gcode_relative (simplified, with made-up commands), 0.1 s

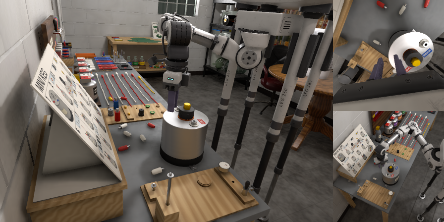R 686 47 231, 0 1 -100, -80 -60 0, 30. Base. Camera 1104 533 518, -57 -70 -43, -80 60 7

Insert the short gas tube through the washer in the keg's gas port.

G91 G1 X16.0 Y12.4 Z-10.9 A0.0 B0.0 C3.9 S30.0
